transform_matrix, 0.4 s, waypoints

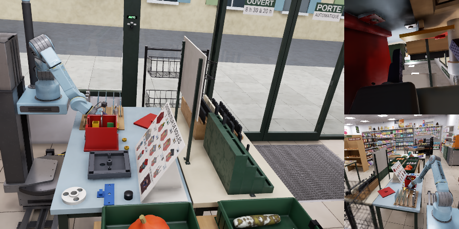R 432 -419 855, 78 -13 -62, 15 99 -2, 71. Base. Camera 433 -1930 1625, 21 88 -42, 98 -19 9
matrix: -0.613 0.152 0.775 0.432 0.075 0.988 -0.134 -0.419 -0.786 -0.024 -0.618 0.855; gripper: 0.071
base: 0.000 0.000 0.000

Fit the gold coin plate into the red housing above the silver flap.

matrix: -0.599 0.152 0.786 0.431 0.086 0.988 -0.126 -0.416 -0.796 -0.008 -0.605 0.829
